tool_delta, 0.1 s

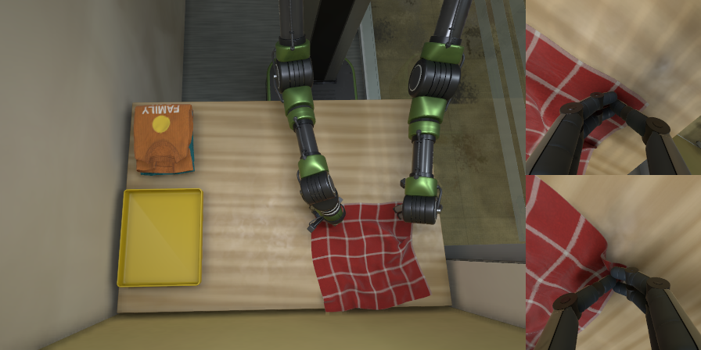R 203 1068 115, -1 100 1, -74 -2 67, 0, tips 0 -5 142, 12 5 144, -12 5 144. L 466 1071 132, -3 100 -2, 88 4 48, 0, tips 0 4 144, 12 -4 146, -12 -4 146. Base. Camera 1093, 1 97 22, 100 -1 0

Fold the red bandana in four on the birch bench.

R498498497501500500500t500513493i500489494m500488494 L499503500501501500512t500514501i500487501m500487501 B500500500
